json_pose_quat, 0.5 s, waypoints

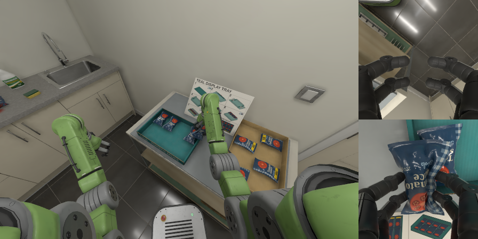R 555 -204 103, -1 0 -100, 70 71 -1, 44, tips 18 -28 147, 18 32 148, -18 29 147, -18 -23 148. L 436 394 135, 0 0 -100, 0 100 0, 24, tips 19 20 131, 18 -20 131, -18 -20 131, -18 19 130. Base. Camera 111 -7 756, 64 -6 -76, -9 -100 0
{"right": {"position": [0.555, -0.204, 0.103], "rotation": [0.004, -0.381, -0.925, 0.002], "gripper": 0.044, "thumb": [0.018, -0.028, 0.147], "index": [0.018, 0.032, 0.148], "middle": [-0.018, 0.029, 0.147], "ring": [-0.018, -0.023, 0.148]}, "left": {"position": [0.436, 0.394, 0.135], "rotation": [0.000, 0.001, -1.000, -0.001], "gripper": 0.024, "thumb": [0.019, 0.020, 0.131], "index": [0.018, -0.020, 0.131], "middle": [-0.018, -0.020, 0.131], "ring": [-0.018, 0.019, 0.130]}, "base": [0.000, 0.000, 0.000]}

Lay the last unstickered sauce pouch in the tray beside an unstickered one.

{"right": {"position": [0.610, -0.111, 0.097], "rotation": [0.000, -0.347, -0.938, -0.003], "gripper": 0.031, "thumb": [0.018, -0.024, 0.146], "index": [0.018, 0.025, 0.147], "middle": [-0.018, 0.024, 0.146], "ring": [-0.018, -0.016, 0.146]}, "left": {"position": [0.435, 0.394, 0.134], "rotation": [0.000, 0.001, -1.000, 0.000], "ring": [-0.018, 0.020, 0.131]}}
